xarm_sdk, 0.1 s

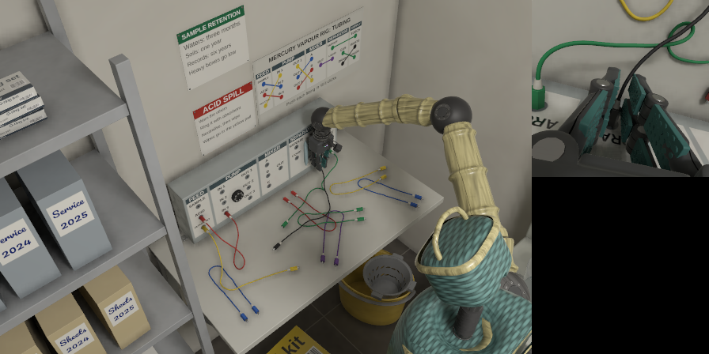R 896 -416 70, 9 -1 -100, 7 100 0, 13. Base. Camera -166 687 1539, 56 -44 -71, -67 -74 -7
arm.set_servo_cartesian([896.2, -415.6, 70.4, -179.9, 5.3, 176.0])
arm.set_gripper_position(101)
base.move(0.0, 0.0, 0.0)

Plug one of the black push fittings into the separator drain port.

arm.set_servo_cartesian([895.0, -414.9, 71.8, -180.0, 5.4, 176.2])
arm.set_gripper_position(194)
